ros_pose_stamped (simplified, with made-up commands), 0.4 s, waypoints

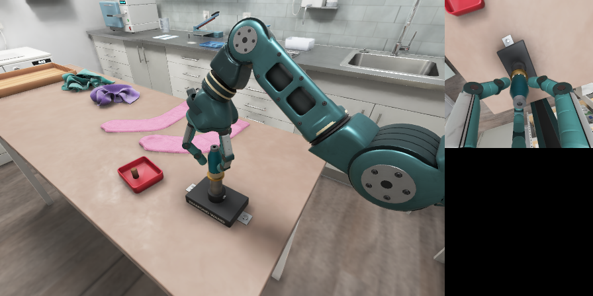R 644 -84 153, -1 0 -100, -85 -52 1, 36, tips 0 -26 152, 23 13 152, -22 13 152. Base. Camera 436 227 460, 42 -69 -60, -86 -51 -2
pose: {position: {x: 0.6437, y: -0.0837, z: 0.1533}, orientation: {x: 0.872, y: -0.489, z: -0.004, w: 0.004}}
gripper: {position: 0.0359}
thumb: {thumb_x: 0.0000, thumb_y: -0.0263, thumb_z: 0.1518}
index: {index_x: 0.0233, index_y: 0.0135, index_z: 0.1522}
middle: {middle_x: -0.0221, middle_y: 0.0128, middle_z: 0.1522}
base: {forward: 0.0000, left: 0.0000, turn_left: 0.000}

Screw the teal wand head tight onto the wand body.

pose: {position: {x: 0.6444, y: -0.0842, z: 0.1538}, orientation: {x: 0.996, y: -0.094, z: -0.004, w: 0.000}}
gripper: {position: 0.0391}
thumb: {thumb_x: 0.0000, thumb_y: -0.0277, thumb_z: 0.1525}
index: {index_x: 0.0235, index_y: 0.0136, index_z: 0.1521}
middle: {middle_x: -0.0241, middle_y: 0.0137, middle_z: 0.1522}
